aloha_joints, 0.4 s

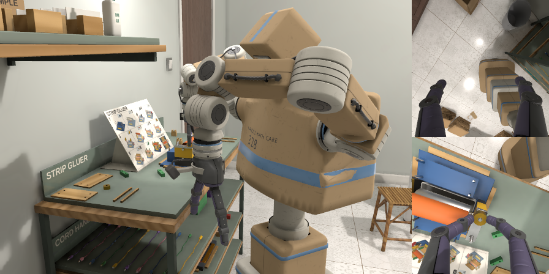R joints 44 135 -61 119 -67 23 22, 94 -599 941, 0 0 -100, 41 91 0, 20, tips 0 -19 145, 0 18 146. L joints 125 26 -106 101 -84 29 -109, 391 219 995, 0 0 -100, 0 -100 0, 126, tips 0 75 146, 0 -74 147. Torso joints 443. Base. Camera 689 853 1354, -41 -88 -24, -91 42 -1
[2.185, 0.462, -1.856, 1.756, -1.464, 0.500, -1.895, 1.00, 0.000, 0.075, 0.146, 0.000, -0.074, 0.147, 0.775, 2.349, -1.058, 2.071, -1.161, 0.404, 0.384, 0.16, 0.000, -0.019, 0.145, 0.000, 0.018, 0.146, 0.443, 0.000, 0.000, 0.000]

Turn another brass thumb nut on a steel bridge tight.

[2.184, 0.462, -1.856, 1.756, -1.464, 0.499, -1.895, 1.00, 0.000, 0.075, 0.146, 0.000, -0.074, 0.147, 0.830, 2.321, -1.050, 2.064, -1.231, 0.387, 1.295, 0.04, 0.000, -0.007, 0.141, 0.000, 0.001, 0.140, 0.443, 0.000, 0.000, 0.000]
